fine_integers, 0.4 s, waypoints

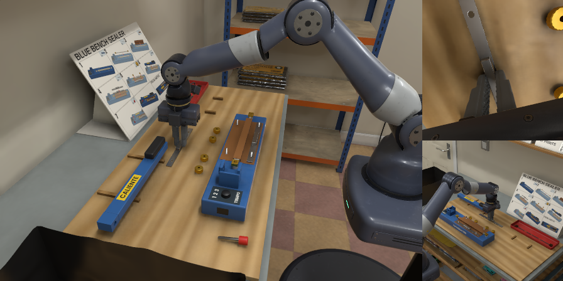R 657 9 890, 0 0 -100, -100 -1 1, 12. Base. Camera 381 759 1408, 20 -82 -54, -97 -25 2
65686,886,89006,22344,-22016,-37,1157,0,0,0

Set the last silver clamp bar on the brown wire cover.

65593,886,91115,22342,-22017,-39,24,0,12,1
